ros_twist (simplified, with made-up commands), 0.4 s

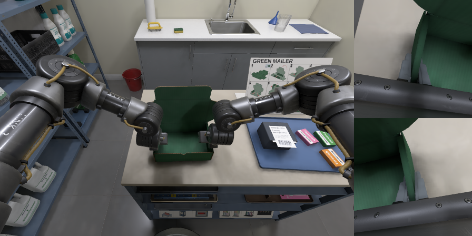R 540 -145 917, 50 1 -86, 3 -100 0, 9. L 529 95 917, 50 1 -87, 3 -100 0, 9. Base. Head 0 48. Camera 127 0 1522, 67 0 -74, 0 -100 0

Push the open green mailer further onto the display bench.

right_twist: {linear: {x: 0.014, y: 0.040, z: 0.001}, angular: {x: 0.00, y: 0.00, z: -0.05}}
right_gripper: {position: 0.000}
left_twist: {linear: {x: 0.033, y: 0.041, z: 0.000}, angular: {x: 0.01, y: -0.02, z: -0.06}}
left_gripper: {position: 0.000}
cmd_vel: {linear: {x: -0.001, y: 0.000}, angular: {z: 0.000}}
head: {pan: 0.00, tilt: 0.00}
